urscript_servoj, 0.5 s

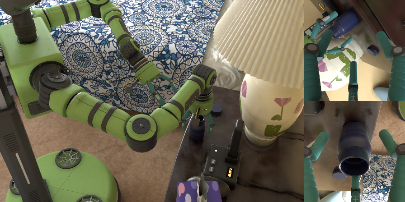R joints 74 59 -65 87 81 -101 -55, 504 -367 55, 0 0 -100, -98 18 0, 88. L joints 95 6 -103 100 -127 31 -40, 451 -232 96, 29 -76 -58, -20 54 -82, 78. Torso joints 552. Camera -26 -1067 969, 33 66 -68, 89 -45 0
servoj([1.2996, 1.0307, -1.1304, 1.5158, 1.4215, -1.7654, -0.9515]) # right
rq_move(35) # right
servoj([1.6623, 0.0964, -1.7993, 1.7406, -2.2168, 0.5396, -0.6945]) # left
rq_move(60) # left
set_torso([0.552])

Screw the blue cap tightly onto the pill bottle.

servoj([1.3311, 0.9350, -1.1369, 1.4435, 1.3997, -1.7856, -0.9326]) # right
rq_move(65) # right
servoj([1.6627, 0.0967, -1.7997, 1.7400, -2.2150, 0.5382, -0.6955]) # left
